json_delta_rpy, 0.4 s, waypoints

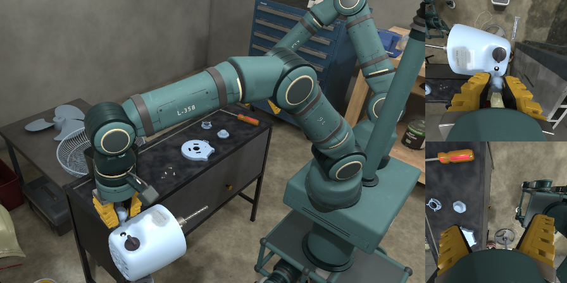R 481 -109 885, 1 -7 -100, -97 -26 0, 87. L 264 727 1089, 0 0 -100, 12 99 0, 17. Camera -158 988 1614, 51 -63 -59, -75 -66 6

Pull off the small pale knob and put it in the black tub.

{"right": {"position": {"x": 0.0, "y": -0.1, "z": -0.1}}, "left": {"position": {"x": -0.2, "y": 0.2, "z": 9.5}, "rotation": {"roll": -0.1, "pitch": 0.0, "yaw": 0.0}, "grip": 0.08}}
